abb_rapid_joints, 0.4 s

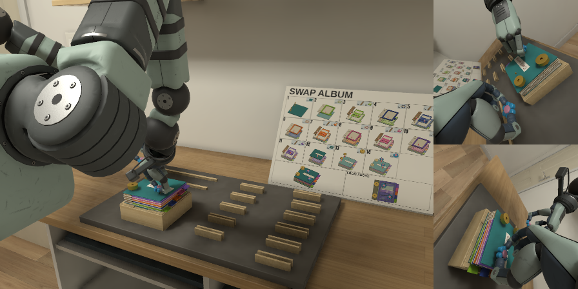R joints 138 -10 11 134 -22 32 -61, 400 -46 99, 26 -11 -96, 43 90 1, 11, tips 14 22 91, 15 55 92, 5 37 54, -9 36 49. L joints 118 27 37 98 9 -25 -90, 494 78 113, -1 0 -100, -14 99 0, 11, tips 14 -23 91, 15 -54 92, 5 -38 54, -8 -35 48. Torso joints 711. Base. Camera -209 -526 470, 83 45 -33, 47 -88 -3
T_ROB_R: MoveAbsJ [137.6,-9.8,10.9,134.1,-22.0,32.3,-61.4], vmax, fine, tool0;
T_ROB_R: g_MoveTo 11.1;
T_ROB_R: Set_thumb [13.8,22.3,90.9];
T_ROB_R: Set_index [14.9,54.6,91.7];
T_ROB_R: Set_middle [5.3,37.3,54.3];
T_ROB_R: Set_ring [-8.8,35.7,48.7];
T_ROB_L: MoveAbsJ [118.3,27.2,37.4,98.3,9.0,-24.7,-89.7], vmax, fine, tool0;
T_ROB_L: g_MoveTo 10.6;
T_ROB_L: Set_thumb [14.5,-22.7,90.7];
T_ROB_L: Set_index [15.0,-54.1,91.9];
T_ROB_L: Set_middle [5.3,-37.8,54.4];
T_ROB_L: Set_ring [-8.3,-35.4,48.2];
Set_torso [711.1];
Set_base [0.0,0.0,0.0];

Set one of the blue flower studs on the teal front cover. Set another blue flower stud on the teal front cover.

T_ROB_R: MoveAbsJ [137.5,-10.4,11.1,133.6,-21.5,32.0,-60.6], vmax, fine, tool0;
T_ROB_R: g_MoveTo 0.0;
T_ROB_R: Set_thumb [14.4,27.2,88.9];
T_ROB_R: Set_index [15.5,50.3,90.5];
T_ROB_R: Set_middle [5.2,37.3,54.2];
T_ROB_R: Set_ring [-8.7,35.8,48.6];
T_ROB_L: g_MoveTo 6.7;
T_ROB_L: Set_thumb [15.0,-25.4,89.4];
T_ROB_L: Set_index [15.6,-50.0,90.4];
T_ROB_L: Set_middle [5.3,-37.8,54.3];
T_ROB_L: Set_ring [-8.3,-35.7,48.8];
